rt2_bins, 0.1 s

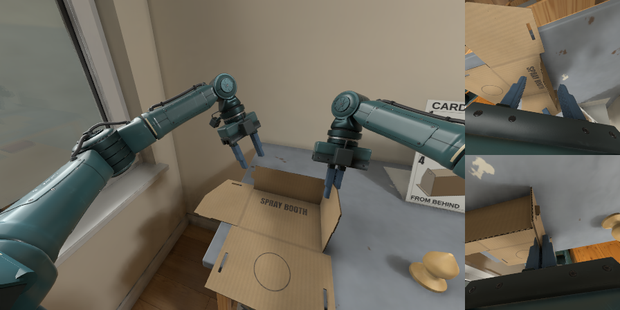R 508 -78 90, -42 1 -91, -1 -100 -1, 2. L 553 132 118, -5 -45 -89, 86 -47 19, 58. Base. Camera 114 31 400, 80 30 -52, 35 -94 0

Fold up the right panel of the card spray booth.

0 130 128 130 128 122 128 255 128 133 127 127 123 115 121 128 128 128
